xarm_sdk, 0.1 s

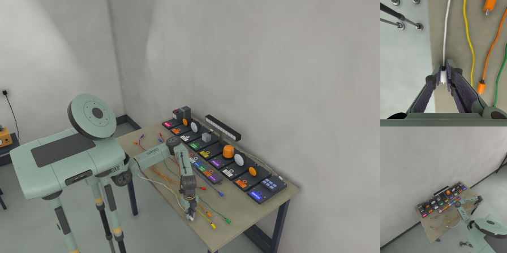R 444 -373 24, 0 1 -100, 100 -1 0, 12. Base. Camera -169 -1246 1301, 49 68 -55, 81 -59 -1
arm.set_servo_cartesian([443.9, -372.8, 24.2, -179.8, -0.4, 89.5])
arm.set_gripper_position(86)
base.move(0.0, 0.0, 0.0)

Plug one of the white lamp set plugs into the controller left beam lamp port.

arm.set_servo_cartesian([451.9, -357.5, 49.2, -180.1, -0.8, 87.5])
arm.set_gripper_position(3)
base.move(0.0, 0.1, 0.0)
